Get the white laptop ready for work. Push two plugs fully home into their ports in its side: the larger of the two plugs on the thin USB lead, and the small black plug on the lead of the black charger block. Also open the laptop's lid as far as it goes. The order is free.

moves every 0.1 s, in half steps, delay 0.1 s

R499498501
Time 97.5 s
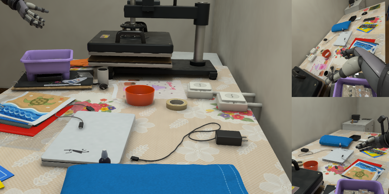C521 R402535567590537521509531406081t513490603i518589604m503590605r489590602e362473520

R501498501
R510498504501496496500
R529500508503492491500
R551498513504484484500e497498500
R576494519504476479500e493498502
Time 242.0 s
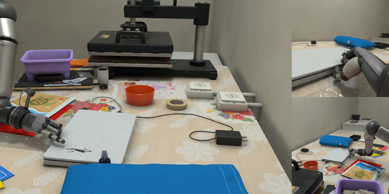C521 R448602447577558526551467421001t511521592i517532557m506537562r485622582e392526494

R499492504480494501500
R499490504472492501500
R499492504469492501500
R499492504469490501500
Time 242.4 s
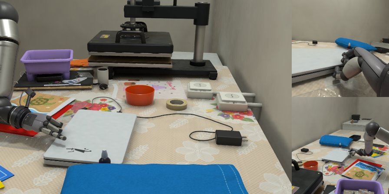C521 R448601447576561522554459426001t511521592i517532557m506537562r485622582e392527496

R499492504469490501500
R499490504469490501500
R499490504467490499500
R500492506467490499500
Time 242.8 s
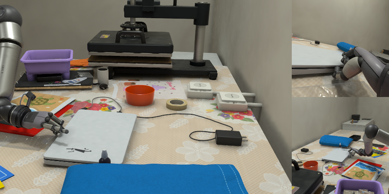C521 R448601447575564515558448437001t512521592i517532557m506537562r485622582e394530500

R500492506469490501500
R499494504477492501500
hold
hold
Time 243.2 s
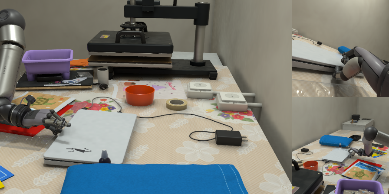C521 R448601448574567509561439449001t512521592i517532557m506537562r485622582e394533503

hold
hold
R499494501492498500500
R499492504480496501500
R500492506472492501500
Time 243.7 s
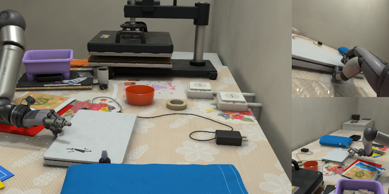C521 R448601448574567508561438451001t512521592i517532557m506537562r485622582e395534504

R500492506469492501500
R500492506469490501500
R500492506469490501500
R500492506469490501500e504530525
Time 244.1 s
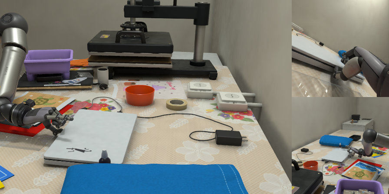C521 R448600448573568501563432464001t512521592i517532557m506537562r485622582e395537507

R499494507467490499500e504530525
R499494507467490499500
R499494507469492501500
R499494504477494501500
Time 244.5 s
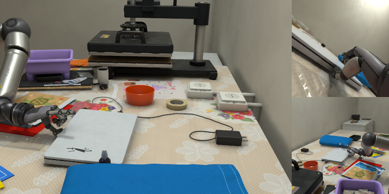C521 R449600449573568493565427480001t513520592i517532557m506537562r485622582e396542511

hold
hold
hold
hold
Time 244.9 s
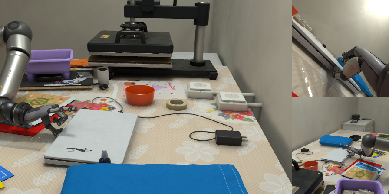C521 R449599449573567488566426489001t514520593i517532557m506537562r485622582e396544513

R497496500506500500500
R497496500510500498500
R499496499516500498500
R499494499517500500500
R499494499518500498500
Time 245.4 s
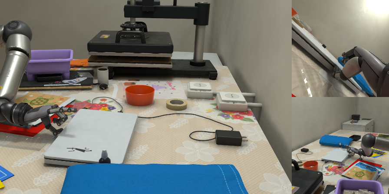C521 R449600449574567491566426486001t514520593i517532557m506537562r485622582e396543511

R499494499518500498500
R499496499518500498500
R499496499518500498500
R499496499518500498500
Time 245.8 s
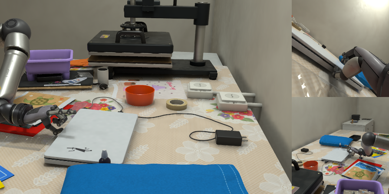C521 R449599449574567498565427479001t514520593i517532557m506537562r485622582e396541509

R498496496518500498500
R500496497518500498500
R499496499518500498500
R499498499518500498500
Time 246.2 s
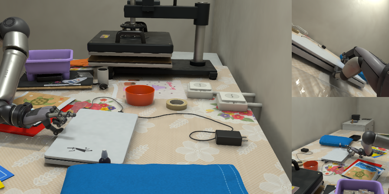C521 R449599448575566504564429471001t513520592i517532557m506537562r485622582e396540506

R499498499516500498500
R499496499513500498500
hold
hold
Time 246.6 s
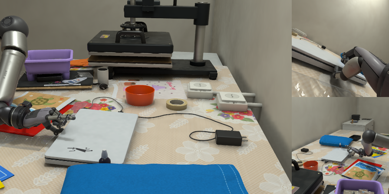C521 R449600448576564510563431465001t513521592i517532557m506537562r485622582e397538503

hold
hold
R497496500506500500500
R499496499508500500500
R499496499513500498500
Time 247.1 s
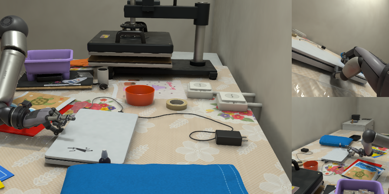C521 R449600448576564511563432464001t513521592i517532557m506537562r485622582e397538502

R499496499516500498500
R499496499517500500500
R499498499517500500500
R499498499516500498500
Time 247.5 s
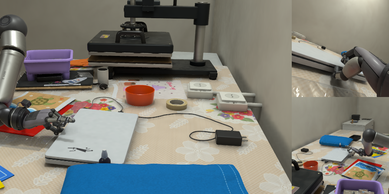C521 R449600448576562516563434459001t513521592i517532557m506537562r485622582e397537500

R499498499516500498500
R499496499517500497500
R499496499518500498500
R499496499517500500500
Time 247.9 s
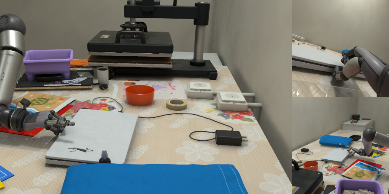C521 R449600448577560522562437453001t512521592i517532557m506537562r485622582e397536498

R499498499517500500500
R499498499516500498500
R499498499516500498500
hold
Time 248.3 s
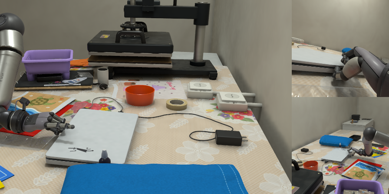C521 R449600447578557527562442447001t512521592i517532557m506537562r485622582e396535494

R499496501507500498500
hold
hold
hold
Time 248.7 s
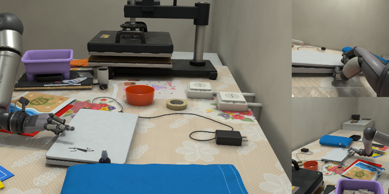C521 R450600447578555530561443445001t512521592i517532557m506537562r485622582e396535493

R497496500506500500500
R499498499508500500500
R499498499513500498500
R499498499514500500500
R499496499516500498500e500502492
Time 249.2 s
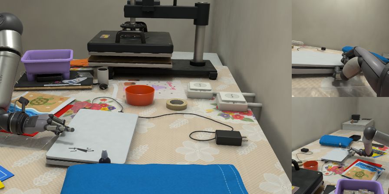C521 R450600447578554532561445443001t512521592i517532557m506537562r485622582e396535492

R499496499514500500500
hold
R497496500506500500500
hold
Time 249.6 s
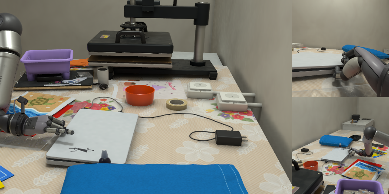C521 R450600447578551535561449439001t512521592i517532557m506537562r485622582e396535491

hold
R499496501506500500500
R499498501510500498500
R499498499513500498500
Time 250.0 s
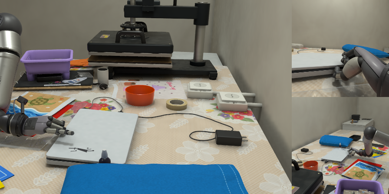C521 R450600447578550537561451438001t511521592i517532557m506537562r485622582e396535491

R499498499516500498500
R499498499516500498500
R499498499516500498500
hold
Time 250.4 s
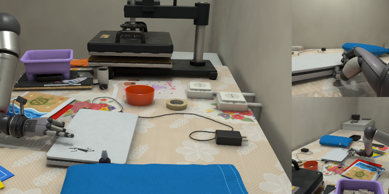C521 R450600447579546540560455434001t511521592i517532557m506537562r485622582e396535489

R499496501
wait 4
R497494503
hold
hold
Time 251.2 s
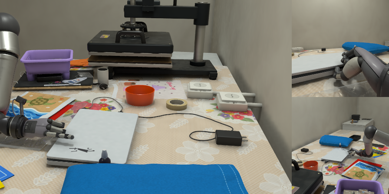C521 R450600447579544542560457432001t511521592i517532557m506537562r485622582e396535487

hold
R499494501490500502500
R499492501482500502500
R497492503473500502500
R499492504470500502500
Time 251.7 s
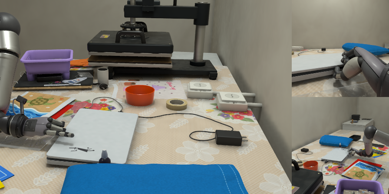C521 R450600447579547539560454435001t511521592i517532557m506537562r485622582e396535489

R499492504469500504500
R497492503477500503500
R499494501
hold
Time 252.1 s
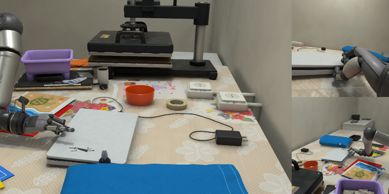C521 R450600447578554532561445443001t511521592i517532557m506537562r485622582e396535493

hold
hold
R499498501
hold
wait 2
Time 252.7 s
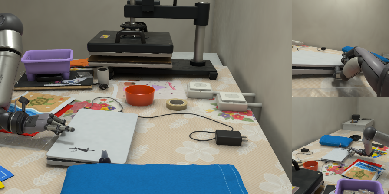C521 R450600447578555531561445443001t512521592i517532557m506537562r485622582e396535493

hold
R499494501490500502500
R497494503482500502500
R499492504473500502500
R497492506472502504500
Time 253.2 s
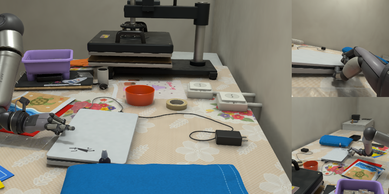C521 R450600447577557528562442446001t512521592i517532557m506537562r485622582e396536494

R497494503483514506500
R496496502497528509500
R496498502507540510500
R494498500512544511500
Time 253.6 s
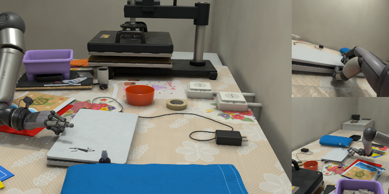C521 R450600447577561516559440446001t512521592i517532557m506537562r485622582e396535499

R494498500514546511500
R494498500514548511500
R493498502516548512500
R493498502516548512500
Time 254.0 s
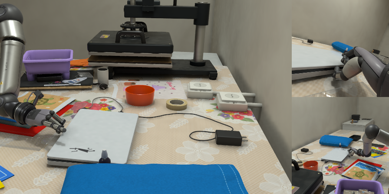C521 R449600446576565502546448429001t512521592i517532557m506537562r485622582e392529505

R493498502516548512500
R493498502516548512500e476494557
R493498502514548511500
R493498502514546511500
